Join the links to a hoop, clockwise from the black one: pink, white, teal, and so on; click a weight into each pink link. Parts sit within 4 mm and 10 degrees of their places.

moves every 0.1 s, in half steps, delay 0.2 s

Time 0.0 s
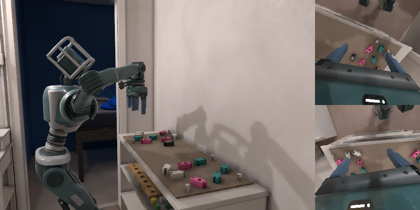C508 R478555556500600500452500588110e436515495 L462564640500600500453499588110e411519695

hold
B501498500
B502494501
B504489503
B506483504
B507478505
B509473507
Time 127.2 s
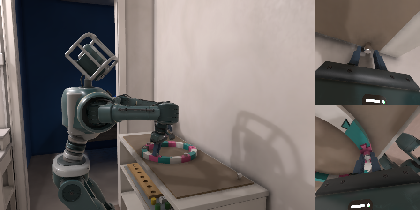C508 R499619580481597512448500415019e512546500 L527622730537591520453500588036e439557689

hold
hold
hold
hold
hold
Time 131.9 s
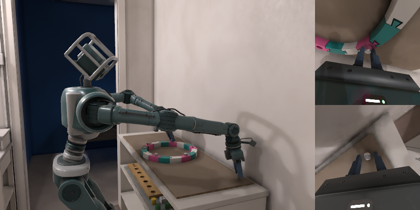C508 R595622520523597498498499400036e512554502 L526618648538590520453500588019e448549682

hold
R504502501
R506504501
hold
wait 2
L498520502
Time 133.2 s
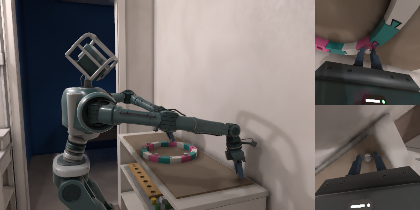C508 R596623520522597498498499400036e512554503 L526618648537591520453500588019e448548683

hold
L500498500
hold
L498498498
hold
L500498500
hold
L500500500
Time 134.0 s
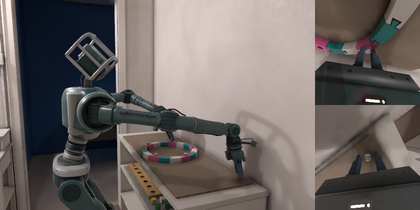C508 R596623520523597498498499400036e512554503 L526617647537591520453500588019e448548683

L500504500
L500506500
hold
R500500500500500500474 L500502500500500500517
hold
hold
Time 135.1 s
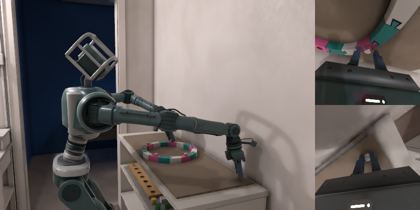C508 R596623520522597498498499400019e512554503 L525618647537591520453500588036e448548683

R497436503 L498468502500502500540
R492446519 L488474508500506500540
R483464539 L478482515500512500540
R473482566 L463486528500520500540
R463494590e502480511 L448488537500528500540e434490548
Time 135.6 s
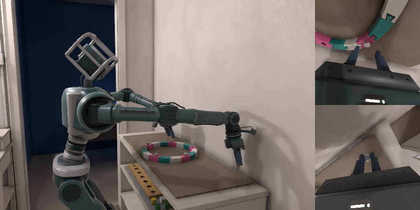C508 R595609523523597498498499400019e512547500 L524611649538591518456500590051e446546684

R455500615 L437486543500532500540e419486549
R448500628 L434482544500534500536
R445500633 L432480546500536502500
R447498634 L432478548500536502500
R446500635500500500500 L430478547500536500500
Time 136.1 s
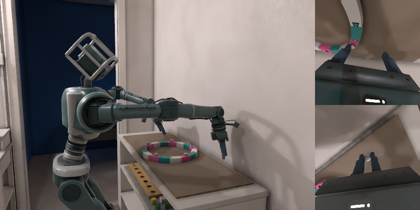C508 R584608551523597499498499400019e513543504 L509607659541591507482500598096e427543696

R447500634 L432482546500536500500
R447500632 L439486541500532500500
R447500634 L449492535502528500500
R447504634 L464496524502520500500
R450506628 L476500515500512502500
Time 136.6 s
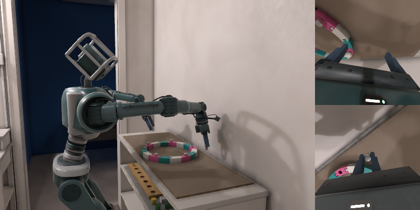C508 R570607587523597499498499400019e514542525 L491602671542591494513500599110e401544703

R456516613 L488500508
R464524592
R475520564
R485508538
R494502515
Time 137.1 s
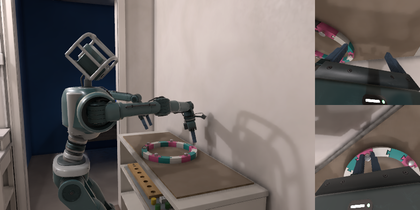C508 R558611617523597499498499400019e506547552 L487601674540591491521500598110e393545703

R499500504
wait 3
R500498500
R498496500
hold
hold
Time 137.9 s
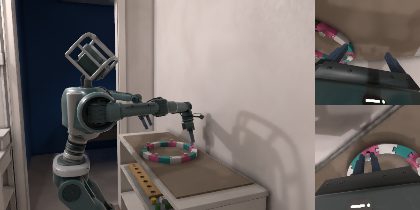C508 R556612620523597499498499400019e504548558 L487601674540591491521500598110e393545703

hold
R502510498
R504520499
R502522500
R500520500
R500520500
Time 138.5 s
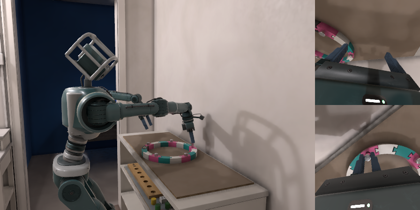C508 R556614620523597499498499400019e504549558 L487601674540591491521500598110e393545703

R500522500
R502524500
R502524498
R502524498
R502530498
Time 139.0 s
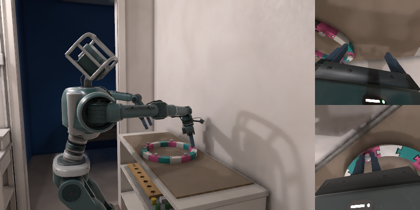C508 R557619620523597499498499400019e503552559 L487601674540591491521500598110e393545703

hold
hold
hold
R500518500
R498508500
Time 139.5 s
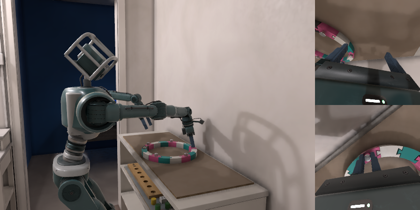C508 R557620620524597499498500400019e502553559 L486601674541591491521500598110e393545703

R498500500
R498494500 L502500500
R498492500
hold
hold
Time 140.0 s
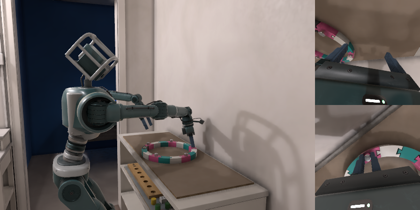C508 R556619620523597499498499400019e503552558 L487602674540591491521500598110e393545703

hold
R500504500
R500506500
R500506500
R500502500500500500517
hold
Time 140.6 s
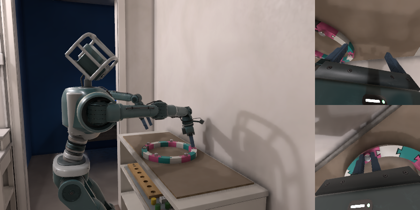C508 R556619620523597499498499400019e503552558 L487601674540591491521500598110e393545703

hold
hold
R500498500
R500490500
R500482500
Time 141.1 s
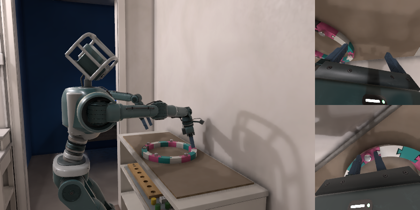C508 R556620620523597499498499400036e503552559 L487602674540591491521500598110e393545703

R500472498
R499466494500500500540
R495470476500494500540
R490480455500488500540e535466428
R484486427500482500540e540460396
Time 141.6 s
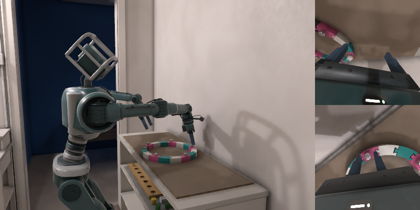C508 R556614619523597499498499400037e504549557 L487602674540591491521500598110e393545703

R476490406500476500540
R472490389500472500540
R468484372498468500537
R466480361498464502500
R465478359500464502500
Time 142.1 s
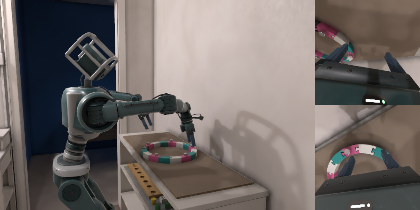C508 R552610599523597503516500401082e513540528 L487602674540591491521500598110e393545703

R465480357500464502500
R465482359498464500500
R467486367498466500500e436504366
R471490383500468502500e433508388
R479496411500476502500
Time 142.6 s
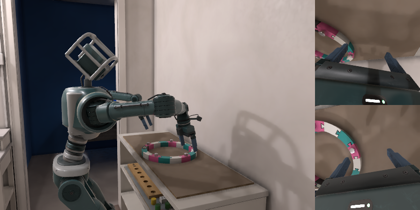C508 R542604562521597510547499412110e506537486 L487602674540591491521500598110e393545703

R487500442498484502500
R493500468498492500500
hold
hold
hold
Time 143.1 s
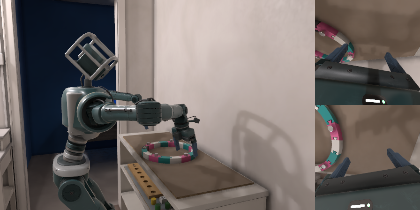C508 R537603541519597514563499422110e493539466 L487602674540591491521500598110e393545703

hold
L498502489502508502460
L497506477501518504460
L495510458503532507460
L493514439506546512460e544490498
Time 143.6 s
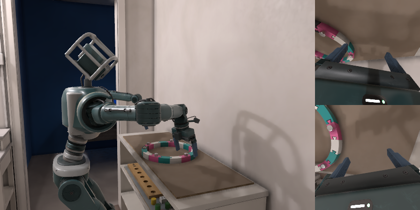C508 R537603541519597514563499422110e493539466 L487602673540591491523500597106e394545703

L493518423509558514460e558486497
L493520414511566515465e569488493
L489520413511568515500
L491518414513570513500
L491520414516570512500
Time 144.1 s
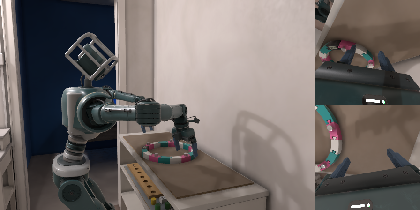C508 R537603541519597514563499422110e493539466 L485606656523596482563499577061e406543702

L493520414516570510500
L493516416517568506500e591490459
L494514419518568504500e591488451
L494516427518562502500e581488449
L496518437515552499500
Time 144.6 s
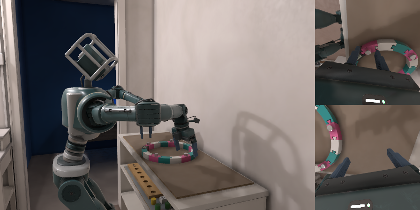C508 R537603541519597514563499422110e493539466 L483611633503599488597500523044e431541694

L498514456511538498500
L500510473506522499500
L501506488502510500500
hold
hold
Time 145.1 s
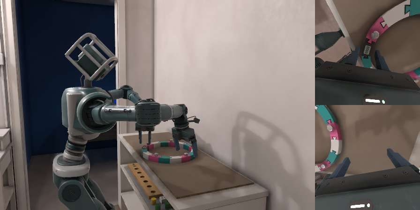C508 R537603541519597514563499422110e493539466 L482615619500600500598500480044e447540683

L500508500
L498518500
L498534502
L500544502
L500540500
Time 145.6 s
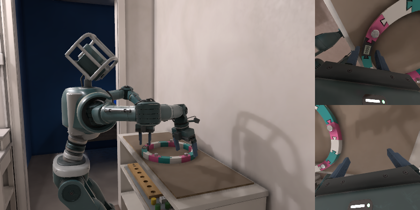C508 R537603541519597514563499422110e493540466 L482617618499600500598500479044e447541683

L500530500
hold
L500506500
hold
L500500500
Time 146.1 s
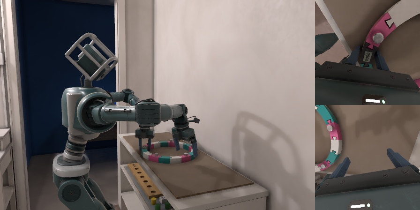C508 R537603541519597514563499422110e493540466 L481625618499600500598501479044e448546682

L500498500500500500478
hold
hold
hold
hold
hold
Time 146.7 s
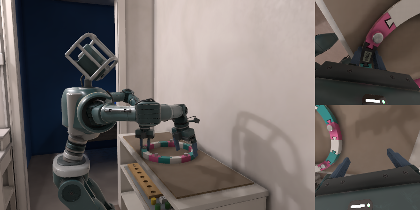C508 R537603541519597514563499422110e493540466 L481625618499600500598500479032e448546682

L502500498
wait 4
L500500500500502500512
hold
hold
hold
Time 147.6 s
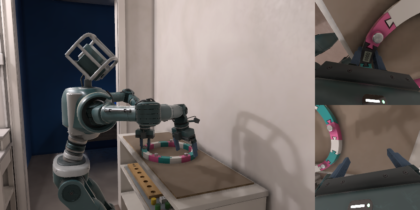C508 R537603541519597514563499422110e493540466 L482625618499600500598500479033e449546682

L500492500
L500478500
L500460500e495472503
L500446500
L500446500500500500540
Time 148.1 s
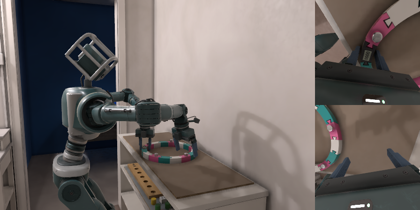C508 R537603541519597514563499422110e493540466 L482623618499600500598500479044e448545682

L497460503500500500540
L494476519500504500540
L489490540500512500540
L483494566500520500540
L475492591500526500538e420496554
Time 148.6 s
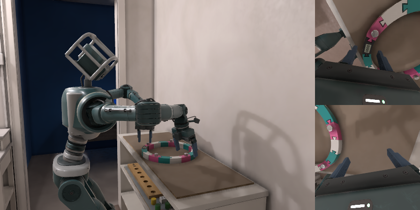C508 R537603541519597514563499422110e493539466 L481612620500600500597500477063e445539684

L469486610500530500500e399494557
L467480618500534500500e390498551
L467478618502534502500e390506542
L467478618502534502500e394508531
L467478618502536500500e397506521
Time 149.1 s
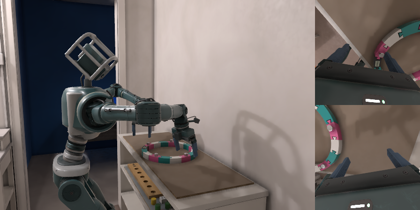C508 R537603541519597514563499422110e493539466 L475609644500600499589500455108e423538698

L466480620500536500500
L468484614500534500500
L473490600502530500500
L480494578502522500500
L486496550502514500500
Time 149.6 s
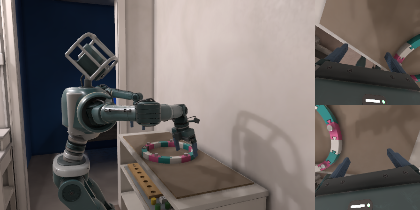C508 R537603541519597514563499422110e493539466 L466603676499600499571500429110e395542703

L492500527502510500500
L497500512
hold
hold
hold
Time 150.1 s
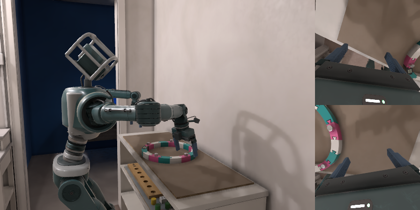C508 R537603541519597514563499422110e493539466 L462602688499600500561501420110e389543703

hold
hold
hold
hold
hold
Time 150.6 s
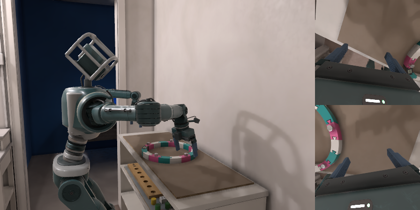C508 R537603541519597514563499422110e493539466 L462602688499600501561501421110e389543703

hold
hold
hold
hold
hold
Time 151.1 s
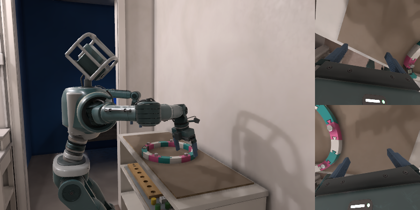C508 R537603541519597514563499422110e493539466 L462602688499600501561501421110e389543703

done
